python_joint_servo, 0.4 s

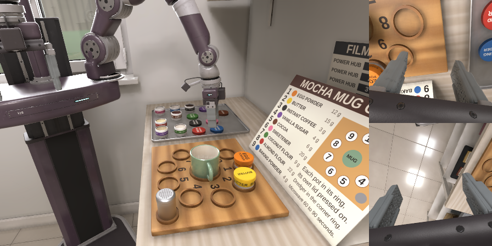R joints -24 -1 15 111 0 56 24, 345 -59 330, 0 0 -100, 0 100 0, 94. L joints 39 30 26 97 1 22 -1, 372 444 118, 7 5 -100, -63 77 -1, 68. Torso joints 811. Base. Camera 893 -67 436, -74 54 -41, 61 79 -5
right.servo_j([-0.426, -0.014, 0.254, 1.933, 0.001, 0.970, 0.425])
right.gripper.move(0.094)
left.servo_j([0.689, 0.532, 0.458, 1.693, 0.026, 0.375, -0.025])
left.gripper.move(0.068)
torso.move(0.811)
base.move(0.000, 0.000, 0.000)

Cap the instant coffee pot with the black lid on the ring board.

right.servo_j([-0.426, -0.014, 0.254, 1.933, 0.000, 0.969, 0.426])
left.servo_j([0.939, 0.441, 0.514, 1.817, 0.009, 0.294, -0.004])
